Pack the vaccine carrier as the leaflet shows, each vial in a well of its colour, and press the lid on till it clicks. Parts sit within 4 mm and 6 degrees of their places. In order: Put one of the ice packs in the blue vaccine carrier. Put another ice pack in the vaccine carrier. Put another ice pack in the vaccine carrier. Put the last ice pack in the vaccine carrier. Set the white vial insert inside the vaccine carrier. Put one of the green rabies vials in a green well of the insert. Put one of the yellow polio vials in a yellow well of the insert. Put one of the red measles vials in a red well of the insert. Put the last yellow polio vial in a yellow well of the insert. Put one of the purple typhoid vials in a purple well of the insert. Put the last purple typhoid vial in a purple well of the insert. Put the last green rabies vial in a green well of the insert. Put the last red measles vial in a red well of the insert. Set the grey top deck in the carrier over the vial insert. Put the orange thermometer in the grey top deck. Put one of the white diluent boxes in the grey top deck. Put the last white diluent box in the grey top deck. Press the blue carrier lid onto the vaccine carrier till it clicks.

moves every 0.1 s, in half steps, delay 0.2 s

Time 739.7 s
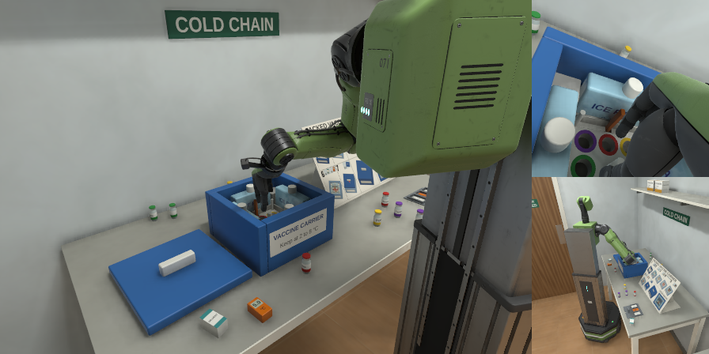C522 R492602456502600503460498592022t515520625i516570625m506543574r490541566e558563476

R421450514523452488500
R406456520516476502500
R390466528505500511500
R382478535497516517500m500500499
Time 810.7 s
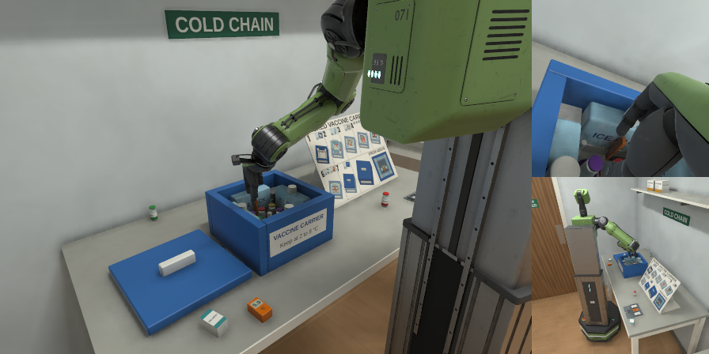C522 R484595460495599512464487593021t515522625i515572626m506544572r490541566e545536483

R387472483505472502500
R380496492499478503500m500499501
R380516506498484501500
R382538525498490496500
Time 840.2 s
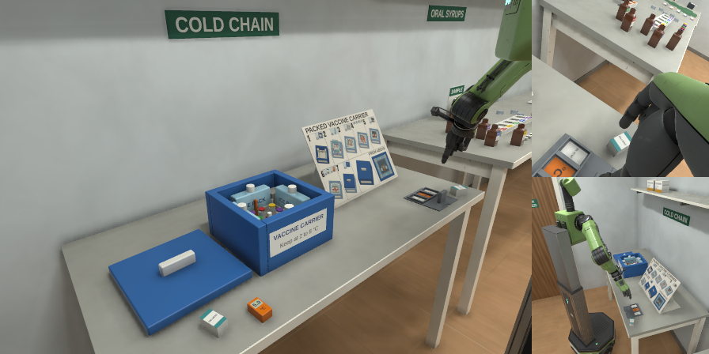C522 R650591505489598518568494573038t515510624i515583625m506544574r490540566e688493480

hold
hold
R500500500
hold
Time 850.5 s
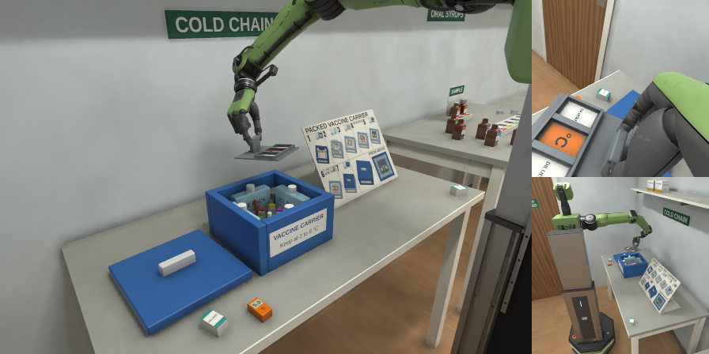C522 R490560467528594482452497413021t514522624i514570625m506545563r490543556e539474477

hold
hold
R502512499500506500500
R504530500503516501500
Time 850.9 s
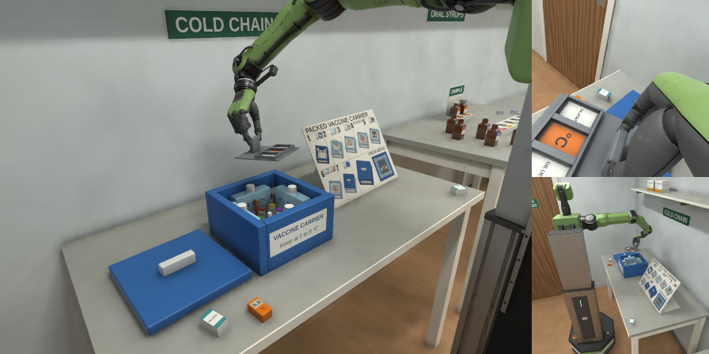C522 R490560468528594482451497413021t514522624i514570625m506545563r490543556e539474477

R508560503505530502500
R509578505509542505500
R511576504509542505500
R508560503506536504500
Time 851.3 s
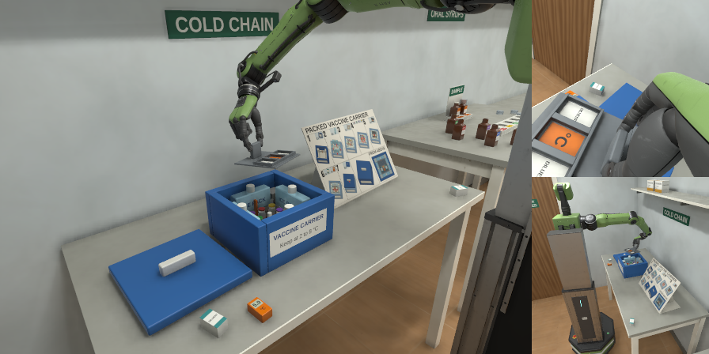C522 R491569468524595480439499421021t514522624i514570625m506545563r490543556e544478481

R504542500505526502500
R504528498505518502500
R502514499
hold
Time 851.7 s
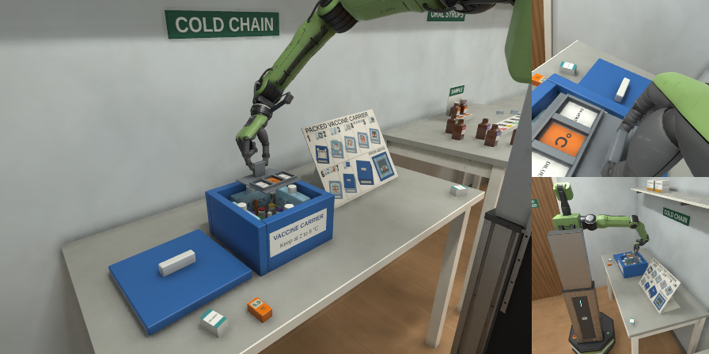C522 R492581469517597480422501438021t514522624i514570625m506545563r490543556e549482484

hold
hold
hold
R500502500
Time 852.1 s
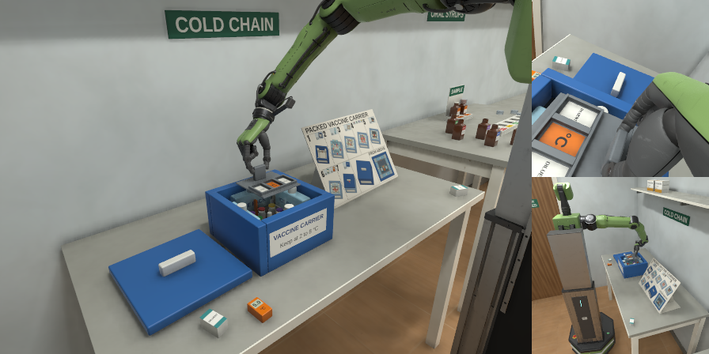C522 R493582469516597481421501439021t514522624i514570625m506545563r490543556e550483484

R500514500e500516500
R500532500e500532500
R500548500e503546501
R500558500e505550502
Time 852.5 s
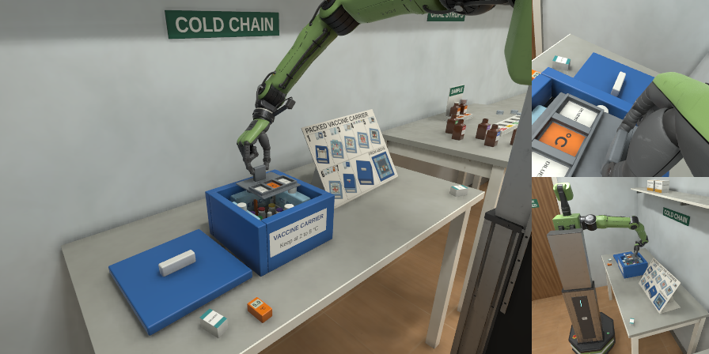C522 R493583469516597481421501439021t514522624i514570625m506545563r490543556e550484484

R497556499e503550503
R497550499497500499500e503548501
R497548499e500546500
R498546501e500546500
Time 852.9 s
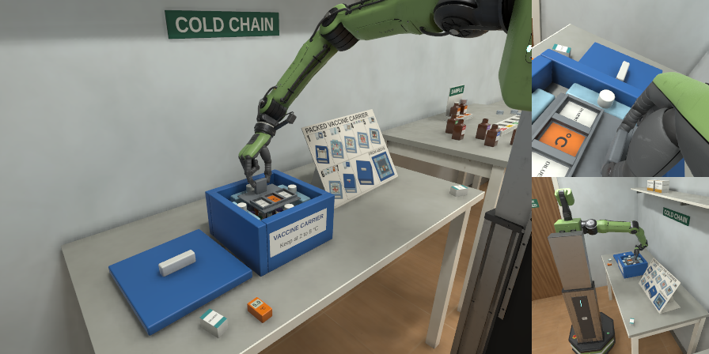C522 R493595469515597481420501440021t514522624i514570625m506545563r490543556e550496484

R496536502e495542498
R496520502t505529491e495524498
hold
hold
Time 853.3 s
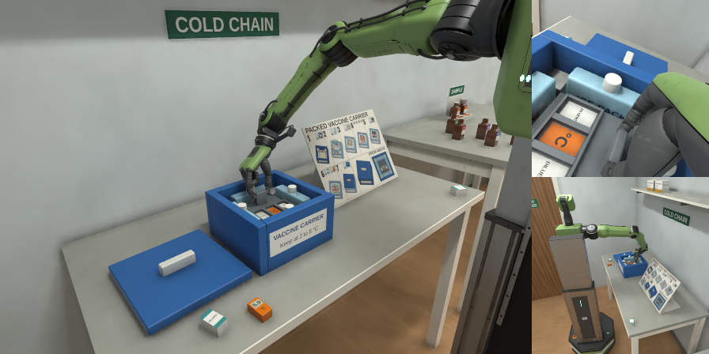C522 R493604469516597480420501440021t514522624i514570625m506545563r490543556e550505484

hold
hold
R501502497503496501500
R501502497504492505500
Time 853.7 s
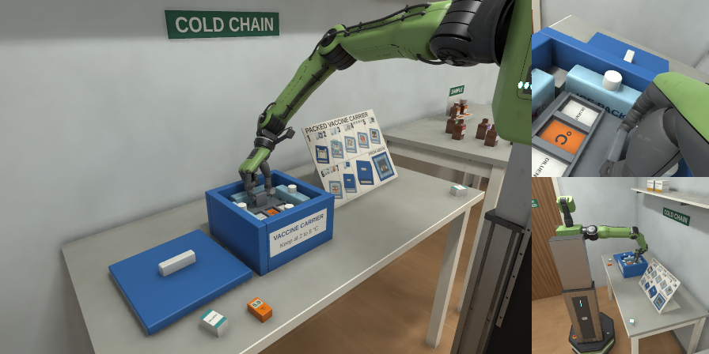C522 R492604469516597480420501439021t516522624i514570625m506545563r490543556e550505484

R501500497t501529490
hold
hold
R501498497502498499500
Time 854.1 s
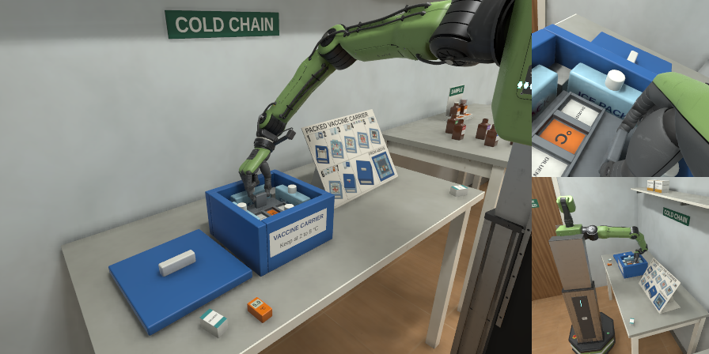C522 R492604469515597483423500437021t516522624i514570625m506545563r490543556e550505484

R501498497502496499500
hold
R500498500
hold
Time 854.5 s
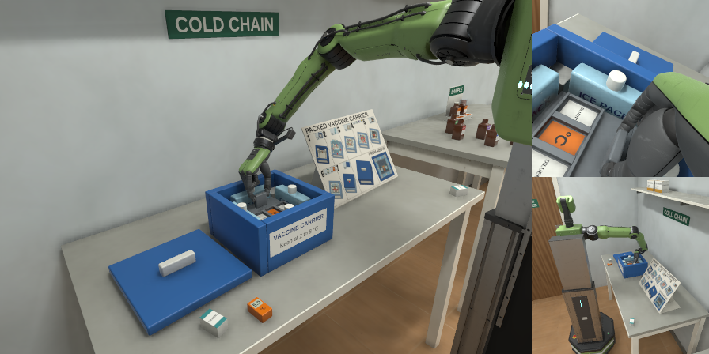C522 R493604468515597483424501435021t515522624i514570625m506545563r490543556e549504484

hold
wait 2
R502500499497504499500
R501500502496506500500
R501500502497506499500
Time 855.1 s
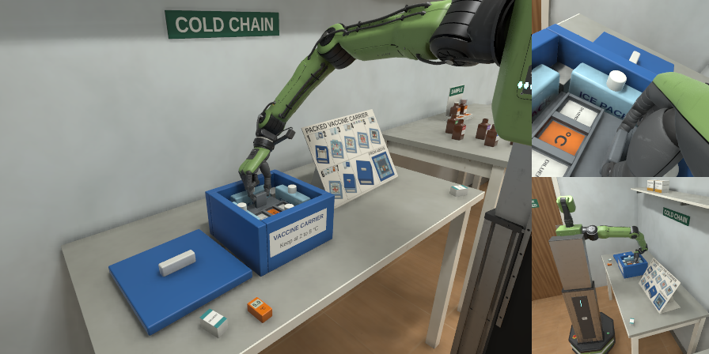C522 R492604468515597483424501435021t515522624i514570625m506545563r490543556e549504484

hold
R501498497500500500500
hold
R500500500t502522495i504478494
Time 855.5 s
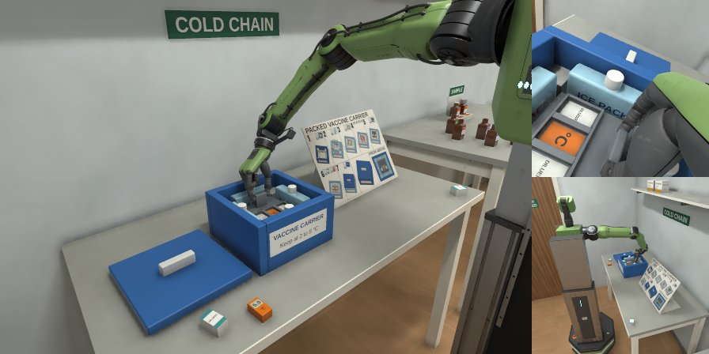C522 R493604469515597481422500438021t515522624i514570625m506545563r490543556e550505484

Rt500508499i501492499
R500502500500502500500t500499500i500501500
Rt500498500i499502500
Rt501497500i500503500
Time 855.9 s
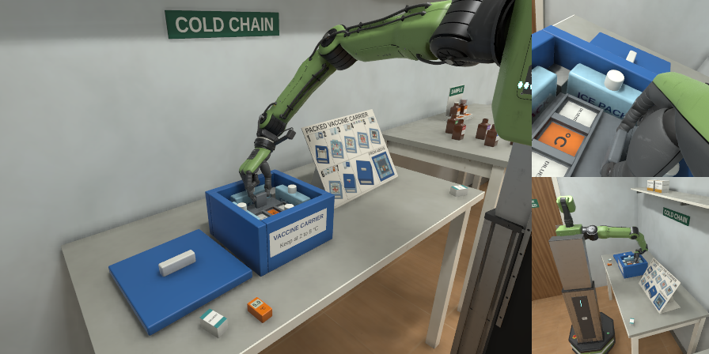C522 R493604469515597481422500438022t514521624i515571626m506545563r490543556e550505484

Rt500497500i500504500
Rt500493500i500507500m500499505r500498504
Rt500495500m500498507r500497506
R502498499500498500500i501503500m500499507r500498507
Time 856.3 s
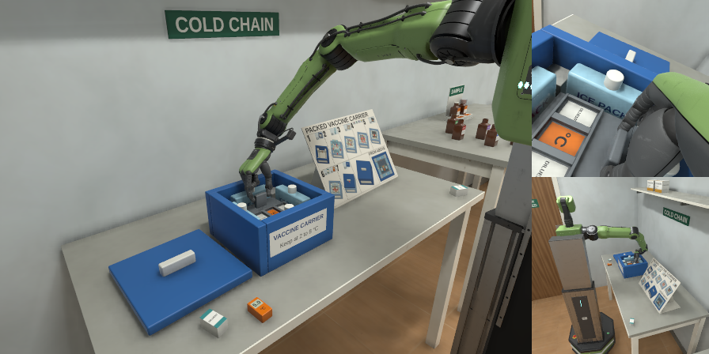C522 R492604469515597481421500438028t515517624i514576626m506545563r490543556e550505484

R500486500497494497500m500500506r500499505
R496470500494486496500t500504500i500496500m500501505r500500504
R487460495498472505500t501509499i501492499m500500502r500500502
R475456489503458516500t500503500i500497500m500500501
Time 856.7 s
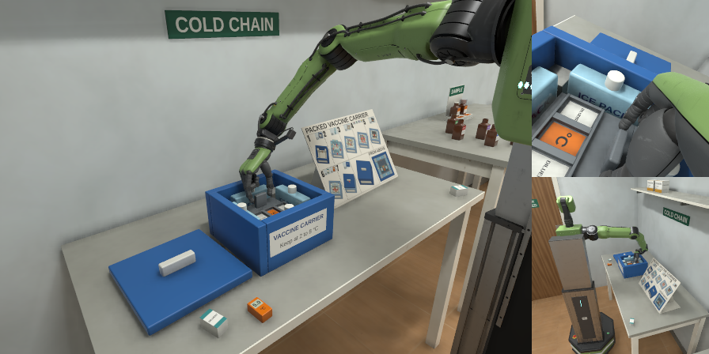C522 R493602469516597480423500436033t515513624i515580626m506543572r490540564e549504484

R455452474505454531500t501507499i501492499
R439448457505458540500t500499500i500502500
R429458435498488538500
R426470417487520534500
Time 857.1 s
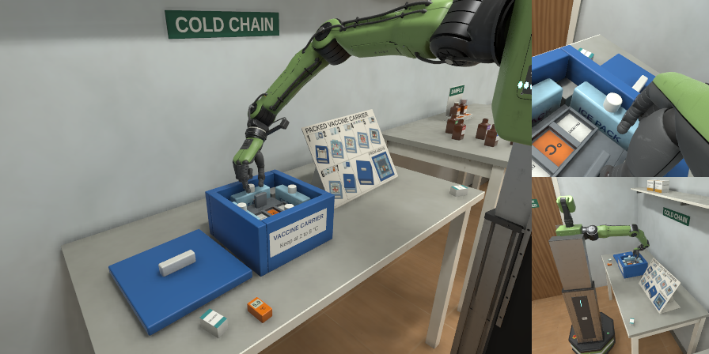C522 R485593465507599485445492417022t516521624i516572625m506543574r490540565e544500481

R431486406479542531500
R440494404476552530500
R453504409478556525500
R467510416483558521500
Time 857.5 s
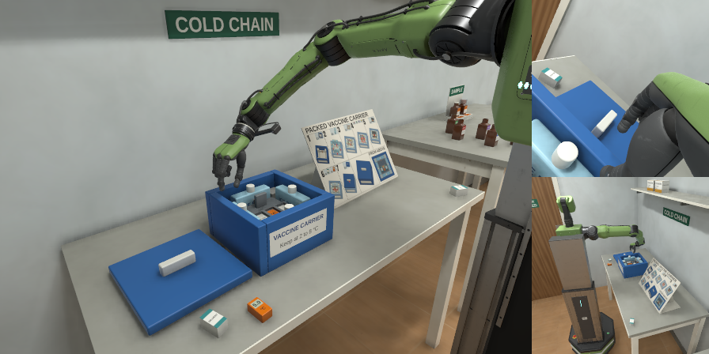C522 R469588448480596479438471427026t515518624i515576625m506543574r490540565e550507484

R483522424487560515500
R496530432489564509500
R506530445492556501500
R511524456496544495500
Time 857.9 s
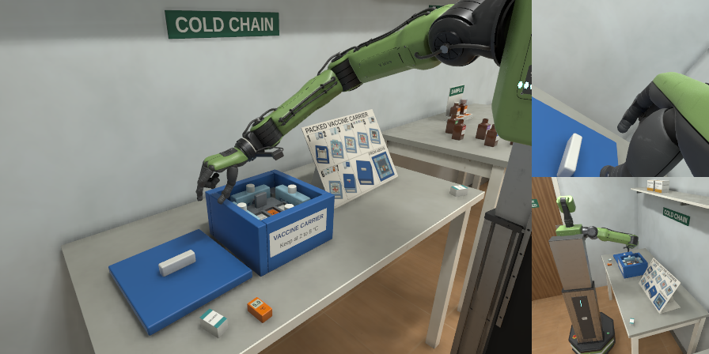C522 R463590432459590482420455461026t515518624i515576625m506543574r490540565e560531482

R513518466499532492500
R514518472500528491500
R515516476501524488500
R517514475501520488500
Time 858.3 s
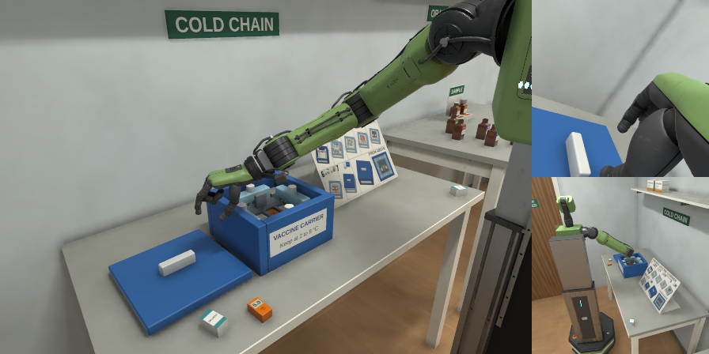C522 R465595424459591492410458487026t515518624i515576625m506543574r490540565e566549473

R517512475501518488500
R517514475502516486500
R521516473504514485500
R522514470503512483500
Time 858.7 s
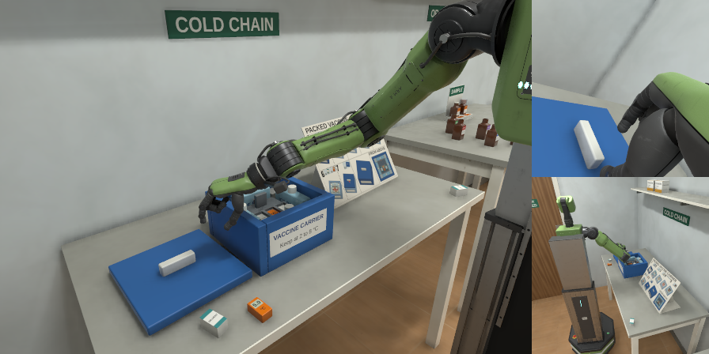C522 R468598419466594499406466501026t515518624i515576625m506543574r490540565e567558464

R526514466504510480500
R529516463505508478500
R534516454505502478500
R539518445505496478500
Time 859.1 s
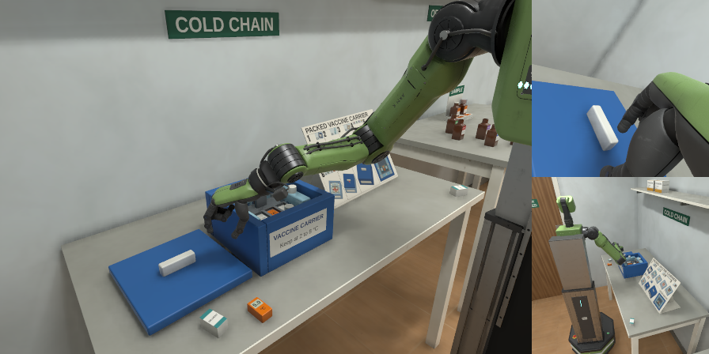C522 R473601414477597503403476507026t515518624i515576625m506543574r490540565e567565456

R548524432507484477500
R554532421507472477500
R552540420511458484500
R545544429515448493500
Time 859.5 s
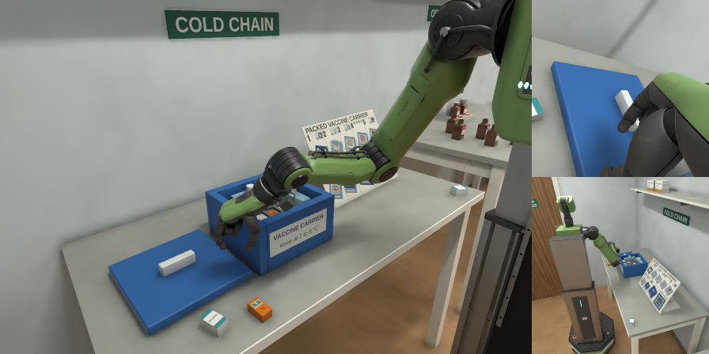C522 R483606401494600508400494501026t515518624i515576625m506543574r490540565e570574438

R535542445519444503500
R526536460521442508500
R518530472524444514500
R515524480524448515500
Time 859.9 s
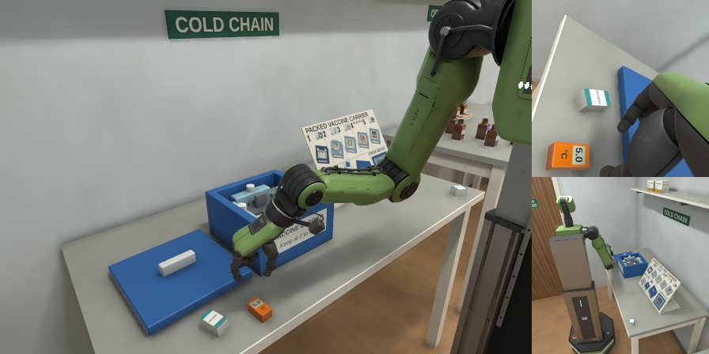C522 R491614388493598517407500464026t515518624i515576625m506543574r490540565e578579429

R509516487521460513500
R507512492517472508500
R503506497508486503500
R501502497
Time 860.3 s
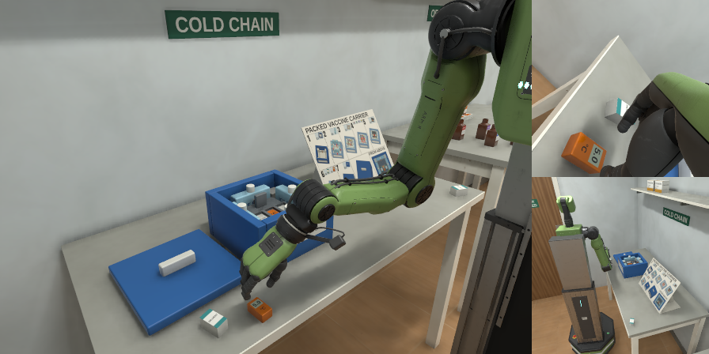C522 R493618385477593528424500436026t515518624i515576625m506543574r490540565e583580427

hold
R500500500500500500500
R500502500
R500512500
R501522497
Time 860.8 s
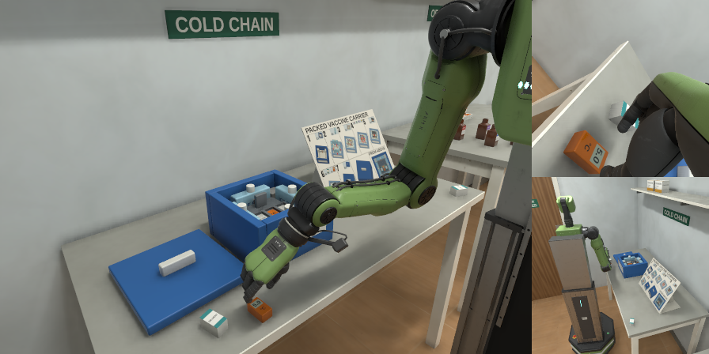C522 R493619385475592529426501433026t515518624i515576625m506543574r490540565e583580427

R499534498500498500500
R500542500500498500500t500503500i500496500
R500538500t500504500
R500528500i500496500
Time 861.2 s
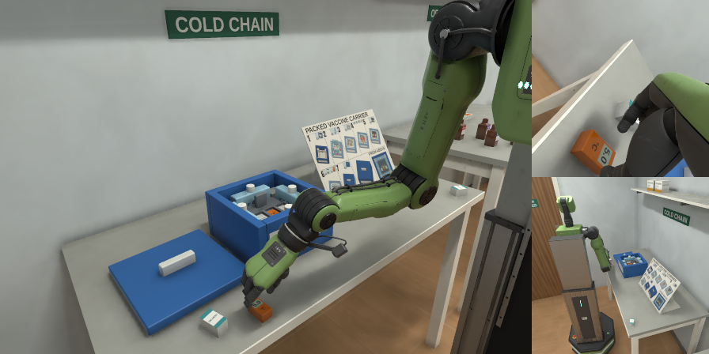C522 R493624384475592529427501432026t515518624i515576625m506543574r490540565e584580426

R500514500t500503500i500496500
Rt500503500i500496500
R502500499500500500500i500496500
Rt499503500i499496500
